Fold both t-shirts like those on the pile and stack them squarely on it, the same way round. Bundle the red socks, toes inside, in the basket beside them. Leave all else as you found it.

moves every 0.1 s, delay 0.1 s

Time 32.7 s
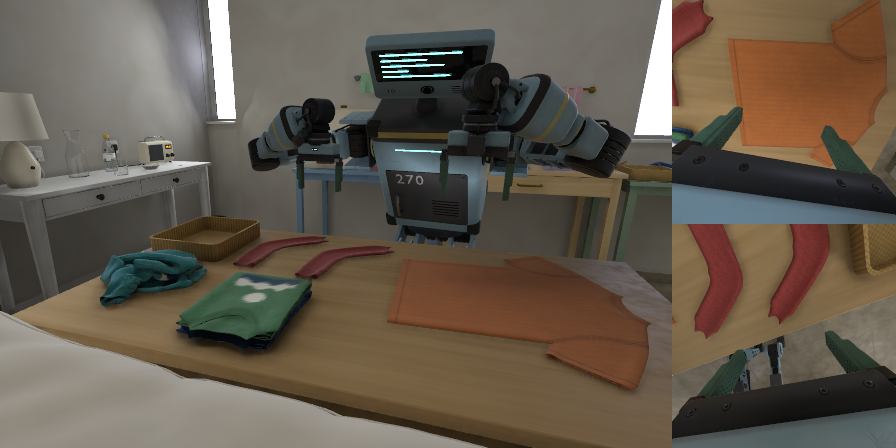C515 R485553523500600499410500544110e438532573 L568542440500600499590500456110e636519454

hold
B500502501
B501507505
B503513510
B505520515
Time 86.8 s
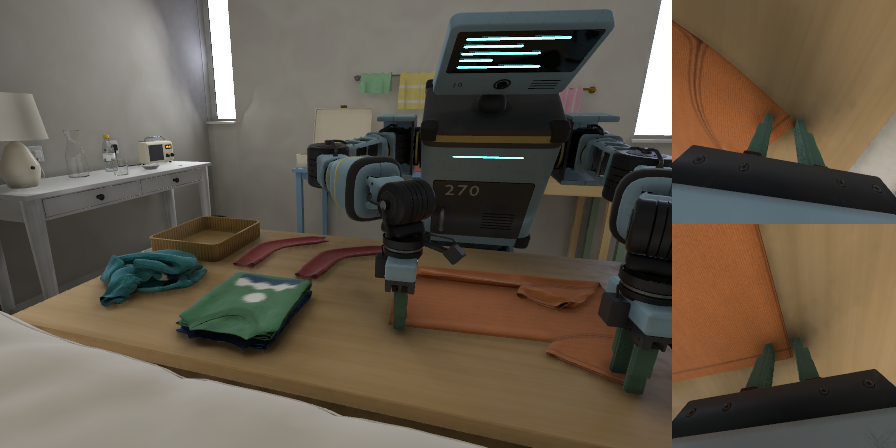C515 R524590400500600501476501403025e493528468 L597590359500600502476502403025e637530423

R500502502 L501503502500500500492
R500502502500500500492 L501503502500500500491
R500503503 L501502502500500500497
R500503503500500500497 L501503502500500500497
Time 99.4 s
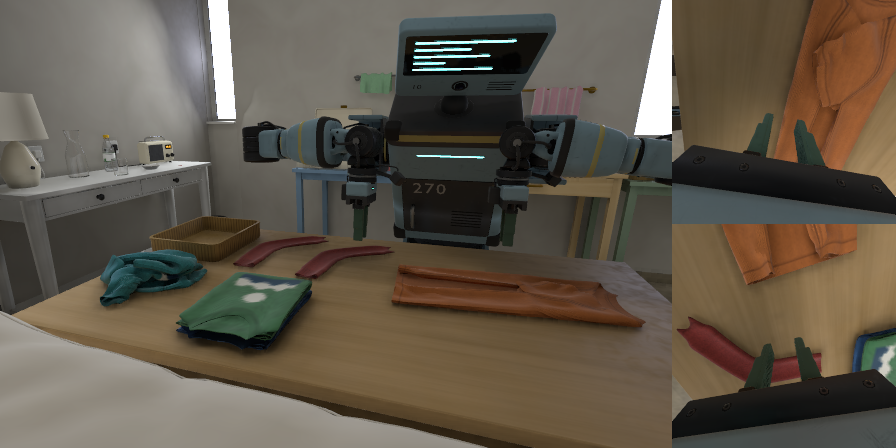C515 R511570460497599490470489405030e449519506 L592570448499600494471494405031e665523427

R508502500501510499500 L489500486501509500500
R510502500501513499503 L486500481501512499500
R511502500502514499500 L484500480501513499500
R511502499502514498500 L483500481501513500503
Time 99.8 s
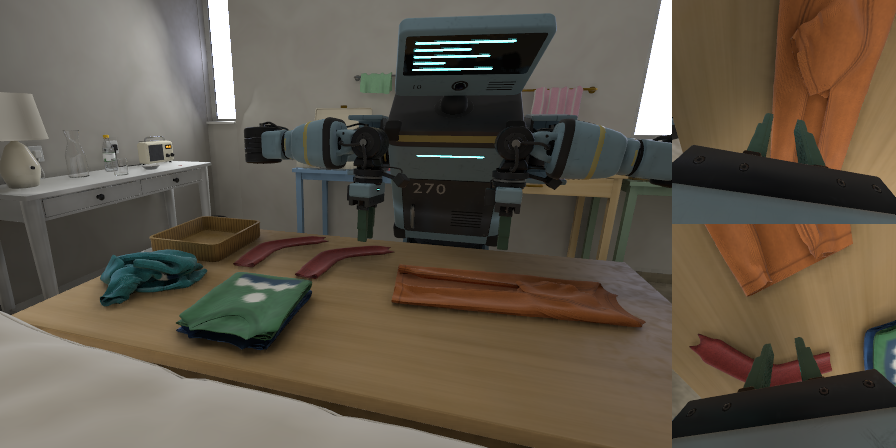C515 R514571460496600492456491411033e450519503 L587570442499600496458496410031e662523426

R511503499502514498500 L482500482501513500500
R510503500502515499500 L482500483501513500500
R509503500502515499500 L482500484501512500500
R510502499501514499500 L482500485500512500500
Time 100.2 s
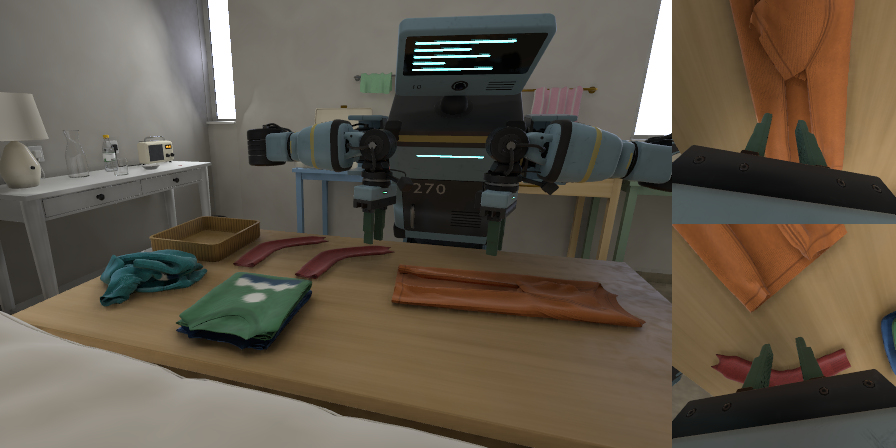C515 R519572459497600496437495423033e453520499 L579570434499600498441498420034e656524425

R510502499501514499500 L482500487500513499500
R509503499501514498503e506499493 L482500488501513499500e482496498
R508503498502514498500 L482500489501513500500
R508503498502514499500 L482500490501513500500
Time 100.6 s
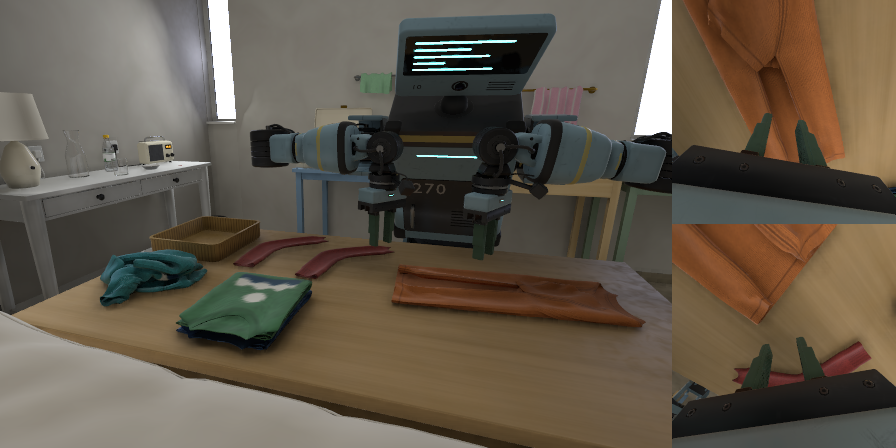C515 R523573459499600499421498438036e456521495 L571570428500600500426500433034e648524424

R508503498500514499500 L482501491501513500500
R507503497498514498500 L481501492501513499500
R507504498497513497500 L480502493501514499500
R507504498497513498500 L480503494501514499500
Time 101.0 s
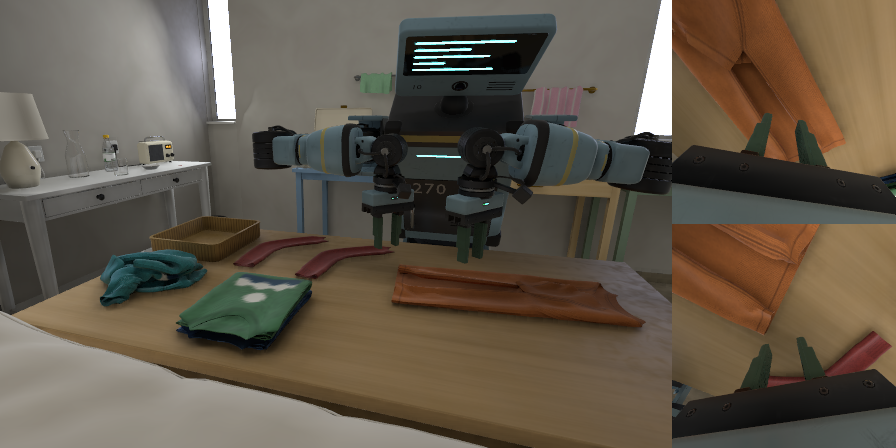C515 R527575457502600498409501458036e458522493 L562571424501600502412502452034e637524424

R507504498498513498500 L480504494501514499500
R508504498498513498500 L479504495501515499500
R507504498497513498500 L478505496502515499500
R506504498497513498500 L477506496502514500500
